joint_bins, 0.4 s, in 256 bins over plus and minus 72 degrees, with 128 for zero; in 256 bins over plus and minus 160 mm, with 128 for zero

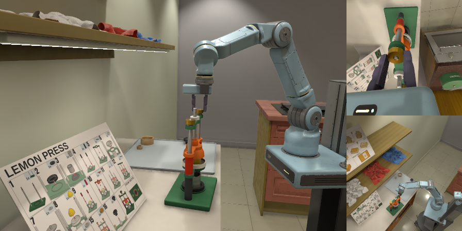R joints -22 27 -1 84 -22 81 -85, 559 191 301, 0 1 -100, -99 14 0, 29. Torso joints 597. Base. Camera 733 1178 495, -6 -97 -22, -100 6 1

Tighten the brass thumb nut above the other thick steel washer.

113 131 106 124 138 130 203 83 127 128 128 128
